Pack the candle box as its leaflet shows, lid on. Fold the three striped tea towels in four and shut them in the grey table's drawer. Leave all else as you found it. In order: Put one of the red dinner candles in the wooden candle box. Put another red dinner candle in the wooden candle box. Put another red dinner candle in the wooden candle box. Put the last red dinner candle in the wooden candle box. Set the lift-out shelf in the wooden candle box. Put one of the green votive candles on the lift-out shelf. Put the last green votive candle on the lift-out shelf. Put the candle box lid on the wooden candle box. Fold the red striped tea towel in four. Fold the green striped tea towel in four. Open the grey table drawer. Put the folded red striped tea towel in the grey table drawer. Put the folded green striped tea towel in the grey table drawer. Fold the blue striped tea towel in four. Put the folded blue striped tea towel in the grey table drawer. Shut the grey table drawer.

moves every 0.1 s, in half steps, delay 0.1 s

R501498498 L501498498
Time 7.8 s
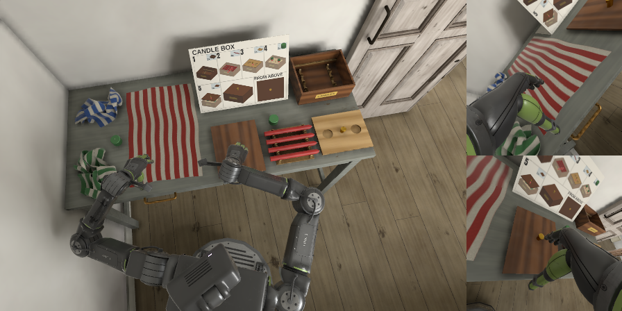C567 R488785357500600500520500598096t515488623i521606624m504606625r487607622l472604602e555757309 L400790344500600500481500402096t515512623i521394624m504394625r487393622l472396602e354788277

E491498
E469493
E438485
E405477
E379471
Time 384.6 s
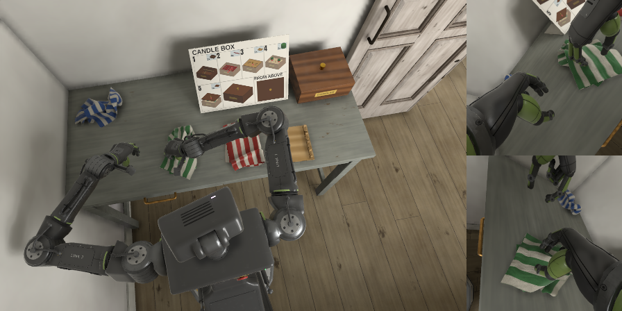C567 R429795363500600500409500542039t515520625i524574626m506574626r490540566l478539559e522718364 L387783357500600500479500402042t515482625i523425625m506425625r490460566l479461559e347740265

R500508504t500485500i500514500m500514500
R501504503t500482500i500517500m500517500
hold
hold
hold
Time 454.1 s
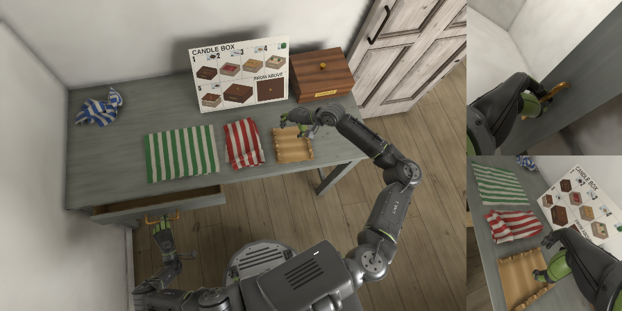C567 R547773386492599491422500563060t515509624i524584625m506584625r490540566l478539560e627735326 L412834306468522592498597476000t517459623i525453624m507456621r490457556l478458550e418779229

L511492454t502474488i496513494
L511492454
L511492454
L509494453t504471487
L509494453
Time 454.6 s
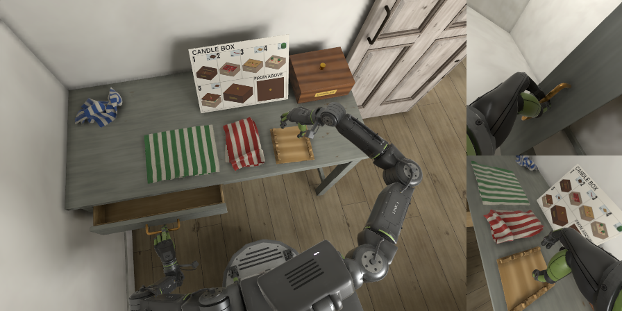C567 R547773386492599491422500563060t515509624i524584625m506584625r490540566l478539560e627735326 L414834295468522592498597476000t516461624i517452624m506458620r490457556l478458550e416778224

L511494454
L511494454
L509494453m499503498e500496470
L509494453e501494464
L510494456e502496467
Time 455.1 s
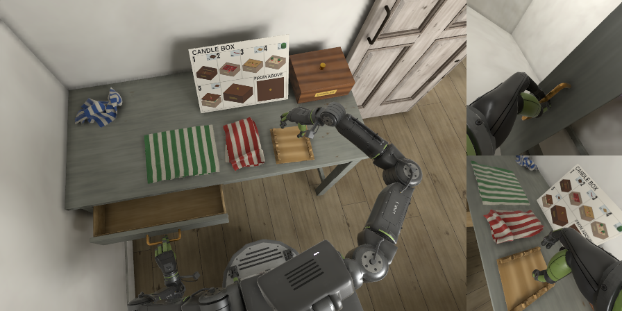C567 R547773386492599491422500563060t515509624i524584625m506584625r490540566l478539560e627735326 L416834283468522592498597476000t516461624i518452625m506458621r490457556l478458550e417777217

L508494464e503496472
L505494473e502496479
L505494482e500496484
L504492488
hold
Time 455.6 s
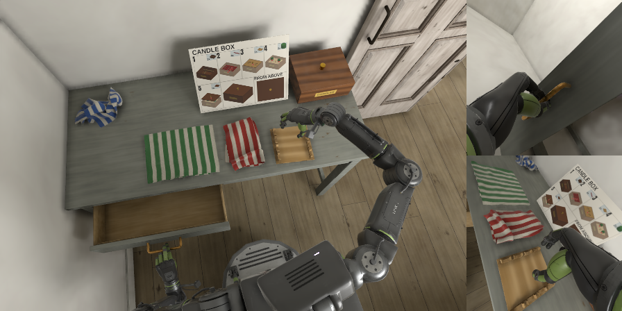C567 R547773386492599491422500563060t515509624i524584625m506584625r490540566l478539560e627735326 L417834277468522592498597476000t516460624i518451625m506457621r490457556l478458550e417777212

hold
hold
L502494492t503474489i502512495m500502499
L504494488t503476490i502511495m500501499
L505492482t502478491m499501499
L507492479500500500500t501480492i500510496m499500500
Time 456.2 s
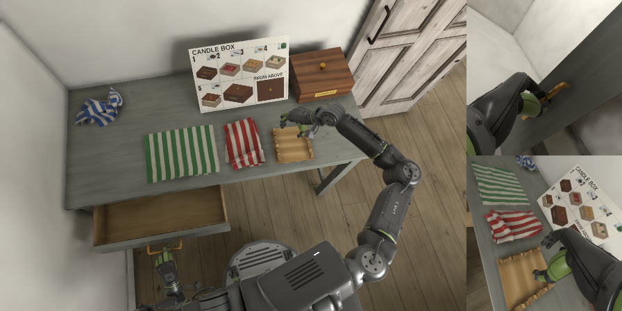C567 R547773386492599491422500563060t515509624i524584625m506584625r490540566l478539560e627735326 L417834276468522592498597476000t516460624i520451625m506457621r490457556l478458550e417777212

L507492474e503496481
L506492472t502481492i500509496e503496477
L507492470t502481493e502494479
L509492471e501494480
L507494470i497508497e500494482
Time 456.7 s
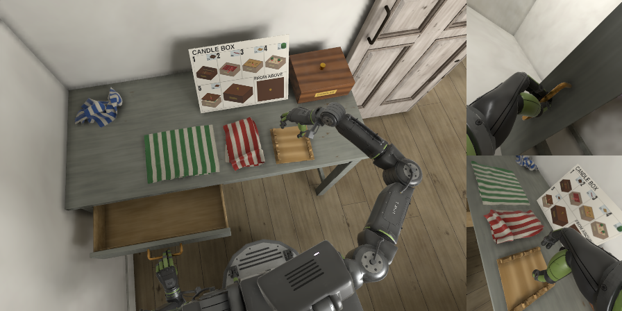C567 R547773386492599491422500563060t515509624i524584625m506584625r490540566l478539560e627735326 L419834269468522592498597476000t517460624i524452625m505456621r490457556l478458550e419777207

L507494470e500494482
L509492471e502494483
L507492470t502482493e503494481
L508494472e502494483
L506494476e501496485
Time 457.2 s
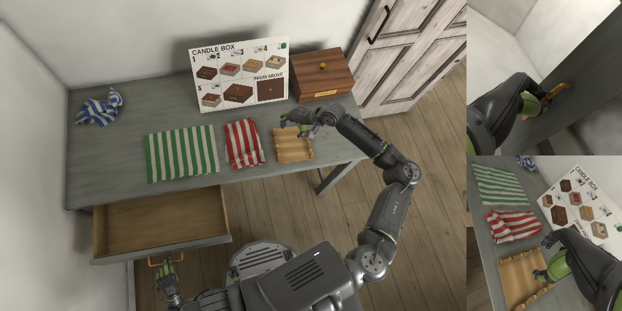C567 R547773386492599491422500563060t515509624i524584625m506584625r490540566l478539560e627735326 L420834263468522592498597476000t517460624i523451625m505456621r490457556l478458550e420777203

L505494482e501494485
L505494487e502494488
hold
L504494493
hold
hold
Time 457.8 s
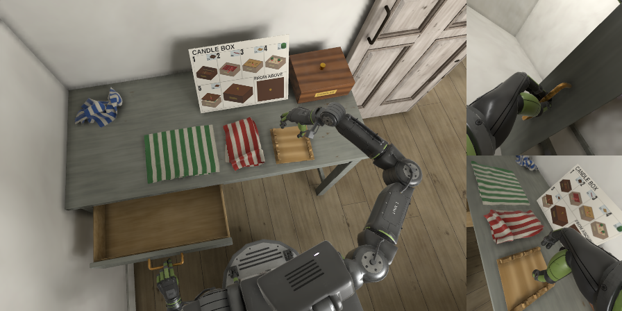C567 R547773386492599491422500563060t515509624i524584625m506584625r490540566l478539560e627735326 L420834261468522592498597476000t517460624i523451625m505456621r490457556l478458550e421776201

L504494493t503481492
L504494488
L505494482
L506494476t503481493
L508494472e503494481
L509494471e505494478
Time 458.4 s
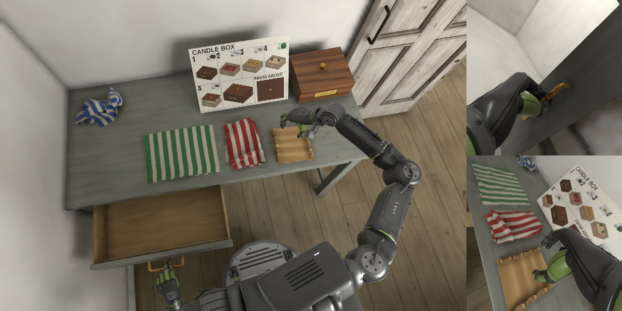C567 R547773386492599491422500563060t515509624i524584625m506584625r490540566l478539560e627735326 L421834258468522592498597476000t517460624i523451625m505456621r490457556l478458550e422776199

L507492470e506494480
L507492470e505494482
L507494470e505496482
L509494471e505496482
L508494472e507494483
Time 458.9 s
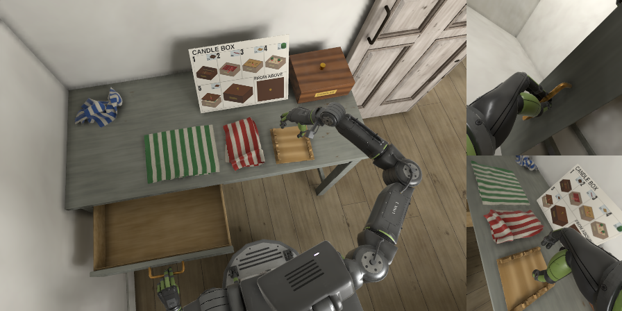C567 R547773386492599491422500563060t515509624i524584625m506584625r490540566l478539560e627735326 L422834251468522592498597476000t517461625i523451625m505456621r490457556l478458550e424776194

L507494474t503480492e506494485
L506494480e505496487
L505494487e504496488
hold
hold
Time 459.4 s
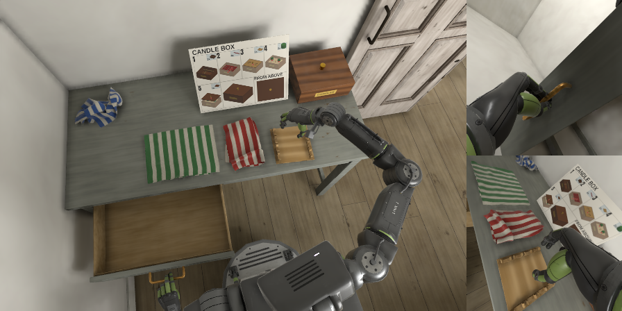C567 R547773386492599491422500563060t515509624i524584625m506584625r490540566l478539560e627735326 L423834247468522592498597476000t517461624i523451625m505456621r490457556l478458550e425776192

hold
L504494493t504480492
L506494489498500499500
L506494485496500498500e501488485
L505492482494500499500e501486480
L507492479494500499500
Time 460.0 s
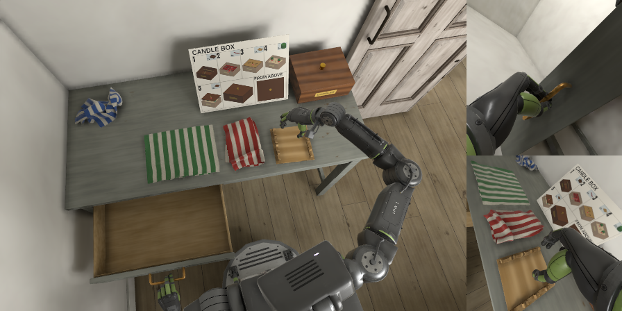C567 R547773386492599491422500563060t515509624i524584625m506584625r490540566l478539560e627735326 L423834246468524592498597474000t518461624i523451625m505456621r490457556l478458550e426775189

L508492477495500497500
L508492477493500496500
L508492477492500498500
L508492477494500499500
L508492477495500497500
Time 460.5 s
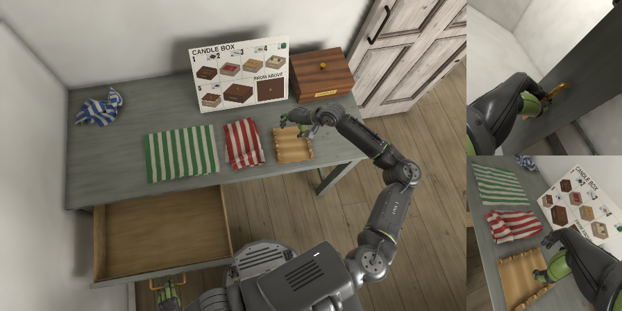C567 R547773386492599491422500563060t515509624i524584625m506584625r490540566l478539560e627735326 L424834242468530590500595469000t518461625i523451625m505456622r490457556l478458550e425772188

L509492475493502496500
L509492471492502498500t499482493
L509492471
hold
L509494475
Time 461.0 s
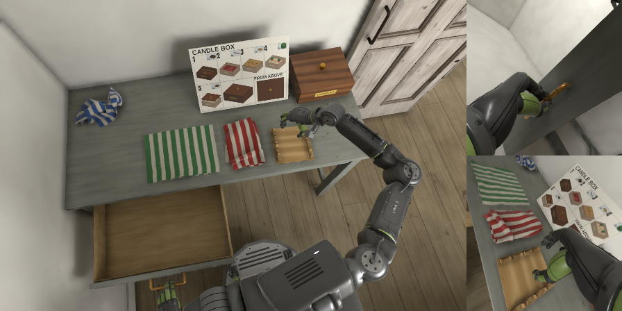C567 R547773386492599491422500563060t515509624i524584625m506584625r490540566l478539560e627735326 L424834240469533589501594466000t518462625i523449626m506451625r490457556l478458550e424770187

hold
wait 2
L506494492
L504494502t499485495i498509497m500504497
L502494505498500499500t500495498i500502499m500501499
L502494505t501501500i500498501m500498501
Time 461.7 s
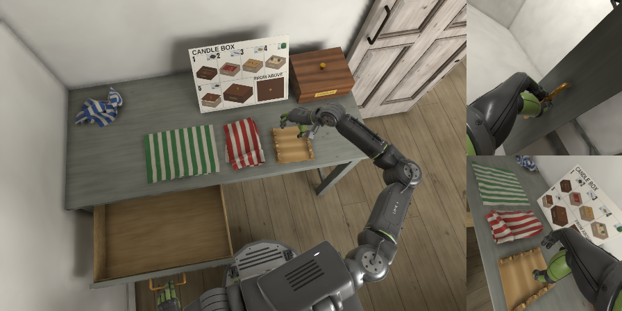C567 R547772385492599491422500563060t515509624i524584625m506584625r490540566l478539560e627735326 L424834240469534589502594465000t518463625i523450626m506452624r490457556l478458550e423770187

L504494497496500498500t501502500i501492502m500495501
L505492482492500498500t501503499i500496500m500493501
L509488462487500495500t499513499i500481500m500483501r500502504l500501504
L509480448483500493500t497503499i500491500m500493500r500501503l500501503
L502456458482500491500t497511499i500485498m500486500r500502507l501502506
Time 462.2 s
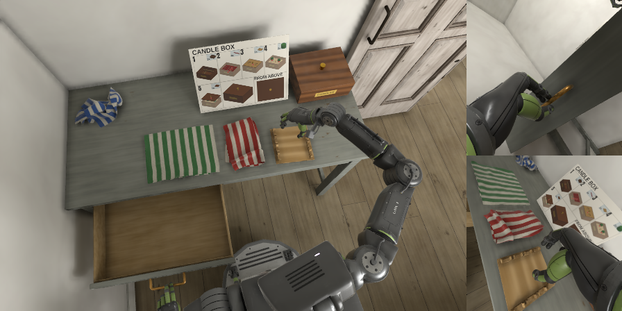C567 R547773386492599491422500563060t515509624i524584625m506584625r490540566l478539560e627735326 L425832234470543585505590457022t517474625i523437627m506438625r490459559l478459553e420763186

L492432480483496489500t498500500i500496499m500495500l500500503
L487416495482496486500t499504500i500493499m500492500r500500504l500500503
L485410503484496487500i500496500m500495500r500500502l500500502
L481416515486496488500r500500502
L479426527488496489500t500502500i500497500m500497500
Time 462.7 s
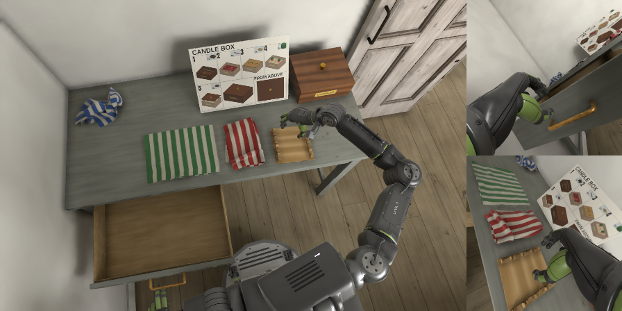C567 R547773386492599491422500563060t515509624i524584625m506584625r490540566l478539560e627735326 L422811232473560576518580443035t515478625i523428626m506428625r490459564l478460558e407738199

L477450551489496492500r500500502l501500501
L472472574491496495500t500502500m500498500e488440552
R502498501500498500500 L471480584493496496500
R502498501500496500500t500501500 L473482585493498496500t500502500i500499500l500501501
R500498500500492500500 L473484585490498497500m500499500
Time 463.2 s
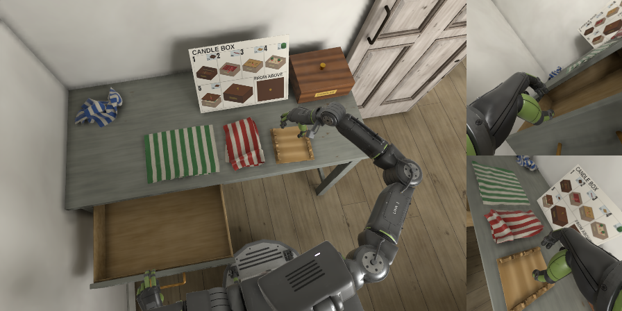C567 R547773386492599491422500562060t515509624i524584625m506584625r490540566l478539560e626734326 L414803251475568568524573436039t515480625i523426626m506426625r490459566l479460559e403722215

R499498502502488501500i500499500m500499500 L473484585490498497500t500502500i500498500m500499500
R500496504503486499500 L473482585491498495500m500499500
R499496502503484499500t500502500 L473482585491498495500t500502500i500498500m500498500
R499494502503484499500t500501500 L476482584490496497500t500501500
R501494503503484499500t500502500i500499500 L483480584490496497500t500501500e512462524
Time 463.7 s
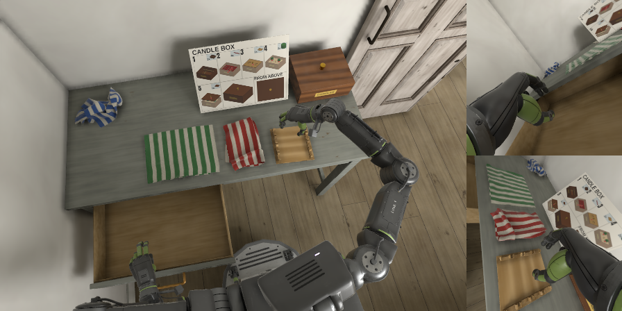C567 R547772387494599492414499551057t515511624i524583625m506583625r490540566l478539560e624735328 L406799275476576561529566430044t515482625i523424626m506424625r490459566l478461560e405708223

R500494504503482499500t500501500m500499500 L501474584487494495500t500501500e515458526
R500496504500482500500 L519470583484492492500i500499500m500499500e516460513
R500494504502484501500i500499500m500499500 L530466584484492492500t500501500e511472492
R499494502503484499500 L531466582482492491500t500501500i500499500m500499500
R499494502503484499500m500499500 L530466579482492491500t500501500i500499500
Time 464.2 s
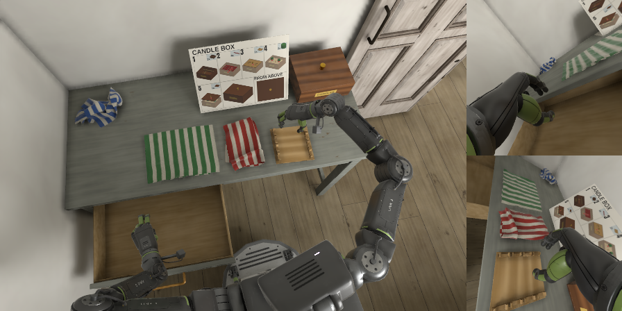C567 R546771388496600493407499536055t515512624i524582625m506582625r490540566l478539560e620736330 L410792299478585547538552424046t515483625i523423626m506422625r490459566l478461560e409699226

R500496504503484499500t500501500e485492508 L529468581482492491500t500502500i500499500m500499500e522462566
R498496504501482498500t500505500i500497500m500497500r500500499l500500499 L530468584482490491500t500501500e528460576
R501494503501482498500t499500500i500499500m500499500r500500501l501500500 L530468584482490491500t500501500i500499500m500499500e527470564
R499494502503486499500t500505500i500497500m500497500r500500499 L531468582483490489500t500501500i500499500e526476557
R500494500503488499500t500499500i500501500m500501500r500500501 L529466581485490490500i500498500m500499500e528478558
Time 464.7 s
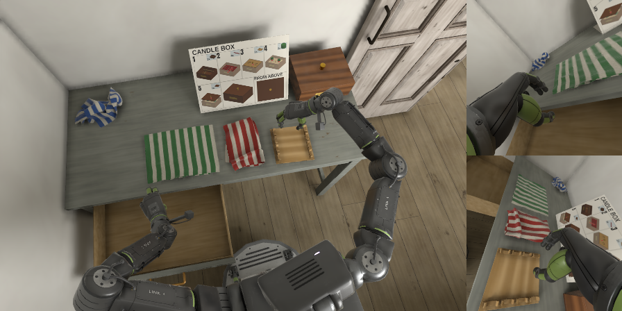C567 R546771390499600494402500521051t515514624i524580625m506580625r490540566l479539559e616734332 L418784322483594530549534420049t515485625i523422626m506421625r490459566l478461560e415690243

R500496500502490501500t500499500m500501500 L529466581485492490500t500501500i500499500e532482563
Ri500501500m500501500 L529468581482492491500t500501500i500499500m500499500e534486563
R500498500500498500500 L526472575484492492500e531494557
L523476564489492492500e525500547
L516482542492494494500e514504533
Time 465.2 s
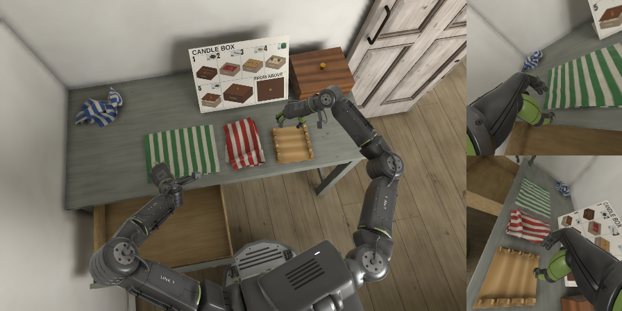C567 R545771391499600495401499516052t515513624i524581625m506581625r490540567l479539560e614734332 L426777343490598514557518420051t515486625i524420626m506420625r490459566l478461560e424687259

L508488523495498497500e506506519
L502492508
L500496500
hold
hold
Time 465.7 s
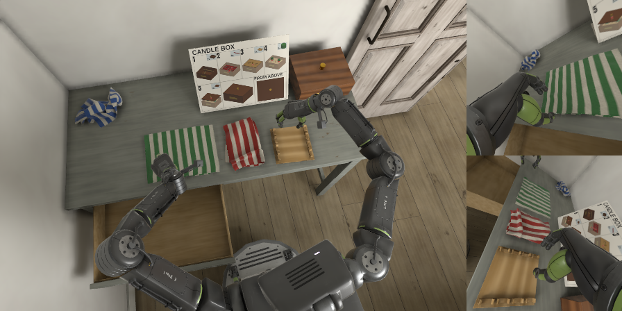C567 R546770390499600495401500516052t515513624i524581625m506581625r490540567l479539560e614734332 L427775346491599512558515420051t515486625i524420626m506420625r490459566l478461560e425687261

hold
hold
R500498496 L497500496
hold
hold
R499498497
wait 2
B501495506
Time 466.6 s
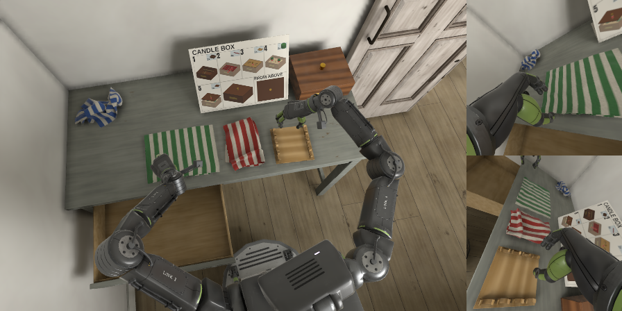C567 R545771390499600495401500516052t515513624i524581625m506581625r490540567l479539560e614734332 L427776346491599512558515420051t515486625i524420626m506420625r490459566l478461560e424687261

B502486516
B504475528
L508496502500500500500 B506466539
B507457548
B508451555
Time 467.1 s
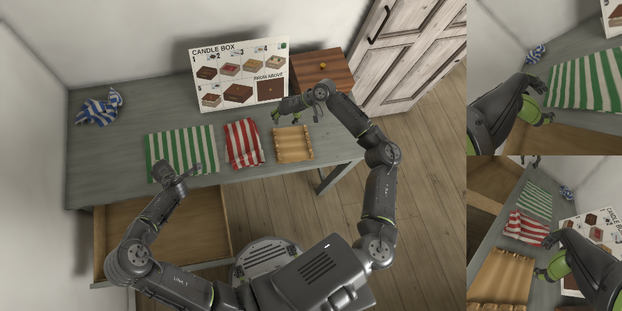C567 R540771397499600495400500504052t515513624i524581625m506581625r490540567l479539560e615735348 L427776339490599511568515428051t515486625i524420626m506420625r490459566l478461560e436687255

B510446562
B512442567
L500498500 B512440569
B512440570
B512441568
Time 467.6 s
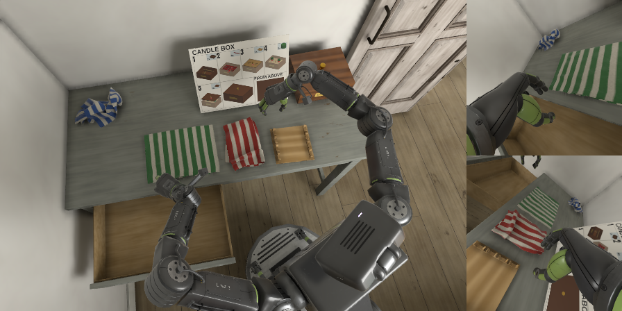C567 R526771409501600494402500478052t515513624i524581625m506581625r490540567l479539560e611734381 L432776325487599508584515447051t515486625i524420626m506420625r490459566l478461560e461688245

B511444564
B509449558
B508455552
B507463543
B505471533
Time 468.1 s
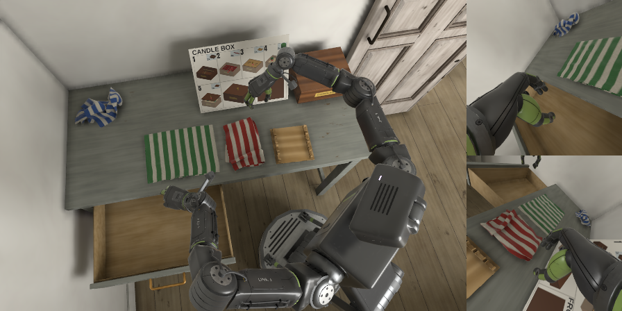C567 R512771417502600495409499458052t515513624i524581625m506581625r490540567l479539560e601734407 L438775315486599505593515466051t515486625i524420626m506420625r490459566l478461560e484688242

B503481522
B501491511
hold
hold
hold
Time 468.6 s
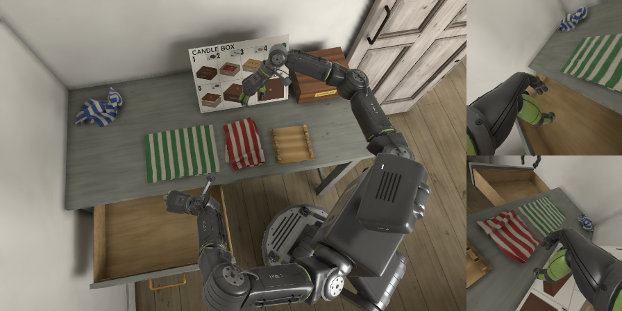C567 R509770418502600495411500454052t515513624i524581625m506581625r490540567l479539560e599734412 L439776312486599505594515470051t515486625i524420626m506420625r490459566l478461560e488688242

hold
hold
hold
hold
hold
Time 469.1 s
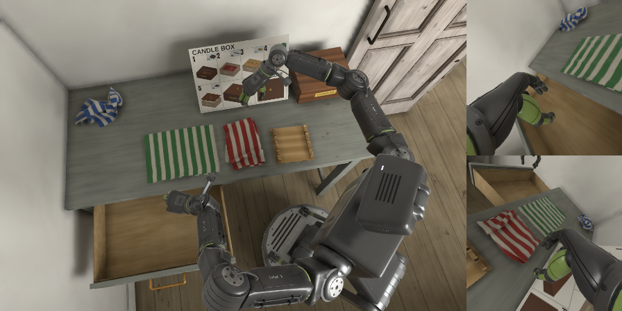C567 R509771418502600495411499454052t515513624i524581625m506581625r490540567l479539560e599734412 L440776313486599504594515470051t515486625i524420626m506420625r490459566l478461560e488687242

hold
L500496496502498499500
L499494489504494498500
L499492480505488496500
L498490472507482492500
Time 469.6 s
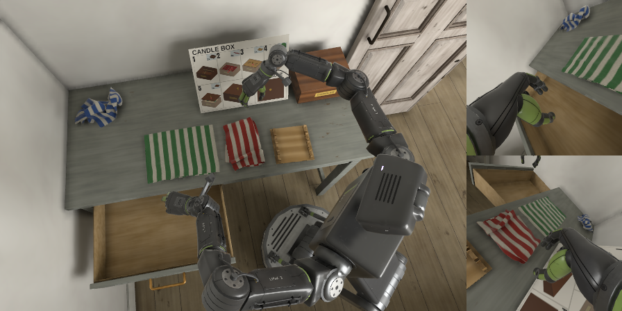C567 R509771418502600495411500454052t515513624i524581625m506581625r490540567l479539560e599734412 L439775310487599506596514475051t515486625i524420626m506420625r490459566l478461560e488687240

L498488463511476490500e507494477
L499486456514470487500e510492471
L501484451517464485500e511496463
L504486445520460482500e513498454
L511488444523456478500e516500450
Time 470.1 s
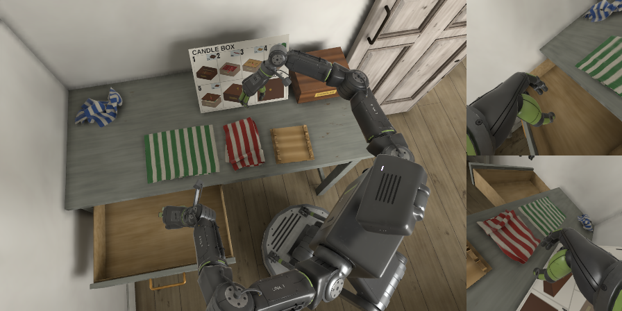C567 R509771418502600495411500454052t515513624i524581625m506581625r490540567l479539560e599734412 L439772299497598519600502507051t515486625i524420626m506420625r490459566l478461560e491686230

L517490443525452473500e516504446
L524490444527450469500e518508440
L535492448530448466500e521512437
L545496454535446461500e522520436
L552498464536444456500e522528434
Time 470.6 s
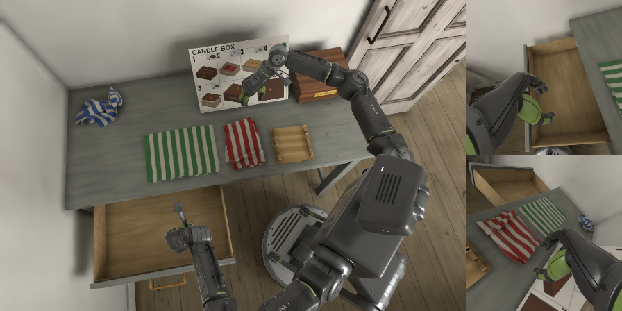C567 R509771418502600495411500454052t515513624i524581625m506581625r490540567l479539560e599735412 L447770285510587548580465548051t515486625i524420626m506420625r490459566l478461560e497689212

L551498469536446454500e521538432
L534500464530456461500
L507506454524466475500
L493518452521474483500e517578439
L493528463519480484500e511592448
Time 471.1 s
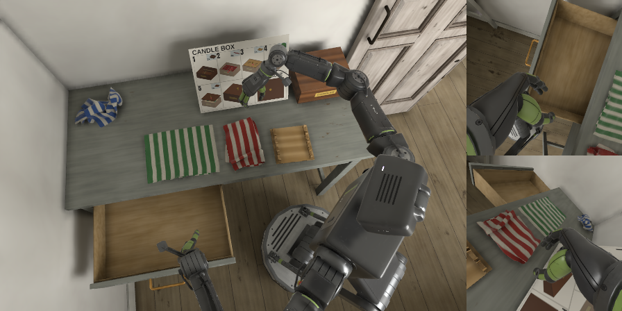C567 R509771418502600495411500454052t515513624i524581625m506581625r490540567l479539560e599734412 L453771275509566575542429557051t515486625i524420626m506420625r490459566l478461560e503705193

L500536482518486482500e504596462
L508542503517490481500e496604478
L516546523517496481500e488606493
L524546546519502480500e482608509
L530540568517508481500e474606528
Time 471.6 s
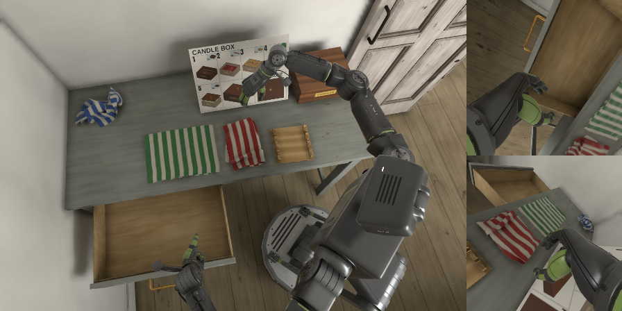C567 R509770418502600495411500454052t515513624i524581625m506581625r490540567l479539560e599734412 L456783279515549586524414545051t515486625i524420626m506420625r490459566l478461560e502733188

L537534586515514481500e466598545
L545524603513520485500e461588561
L552512613511524486500e457574576
L561502622509530491500e453560591
L564496624504536498500e452544603
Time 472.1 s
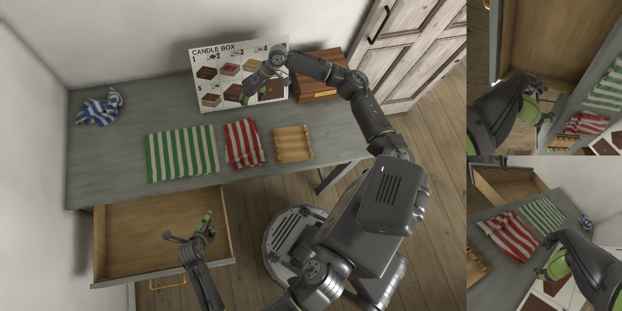C567 R509770418502600495411500454052t515513624i524581625m506581625r490540567l479539560e599734412 L469789308539535585518406530051t515486625i524420626m506420625r490459566l478461560e491756207

L569492624502540504500e451526615
L572486621499540512500e455510619
L576482612497542517500e462494623
L579478604495542522500e468478627
L576476594492542526500e476462625
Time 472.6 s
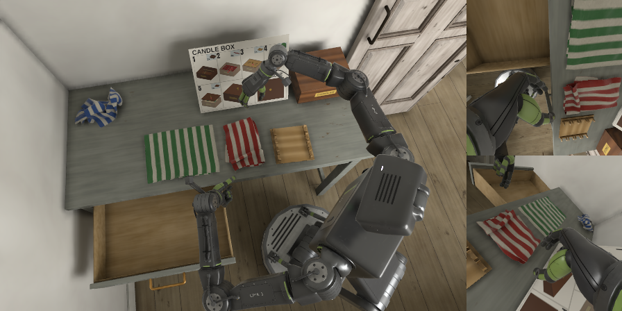C567 R509771418502600495411500454052t515513624i524581625m506581625r490540567l479539560e599734412 L490786340565543563539410521051t515486625i524420626m506420625r490459566l478461560e479757240

L572476581491540531500e485450621
L568474572491538536500e494440616
L562476559489534537500e503434607
L553478550488532539500e512430599
L542480542489530541500e520426592
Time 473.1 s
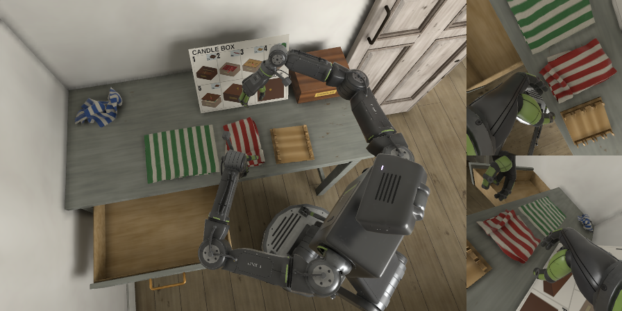C567 R509771418502600495411500454052t515513624i524581625m506581625r490540567l479539560e599734412 L507781358563571533572431510051t515486625i524420626m506420625r490459566l478461560e478740271

L534480534489526541500e525430579
L526480527490522543500e532432571
L520480524491520542500e535436563
L513482518492516539500e538440555
L509478518493514537500e539440548
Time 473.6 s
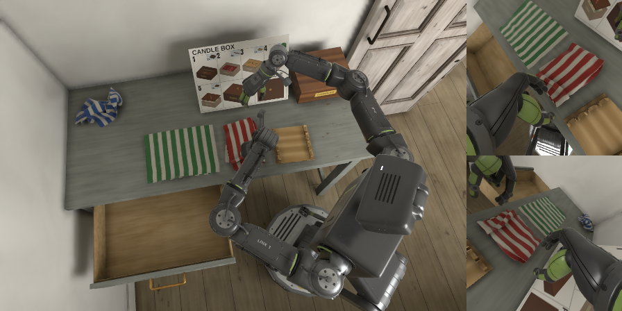C567 R509770418502600495411499454052t515513624i524581625m506581625r490540567l479539560e599734412 L513776366535593514594465498051t515486625i524420626m506420625r490459566l478461560e487721289

L504484513491512533500e537454540
L501480511495510531500e534460535
L500482509496508529500e531466527
L500484504496506524500e528470522
L499486503497504517500e524478517
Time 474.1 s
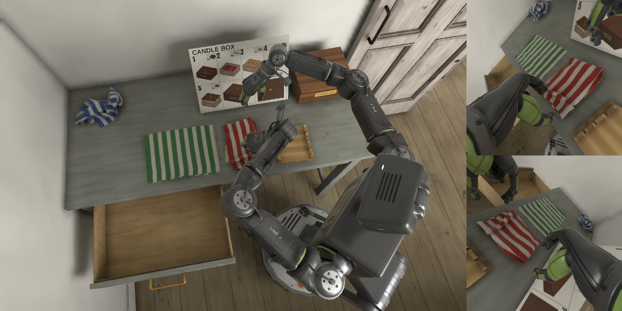C567 R509771418502600495411499454052t515513624i524581625m506581625r490540567l479539560e599734412 L512772369508600506599493491051t515486625i524420626m506420625r490459566l478461560e496710298

L499488503498504514500e517484512
L498490501e514488511
L500494500500502504500e507496505
L501498497
hold
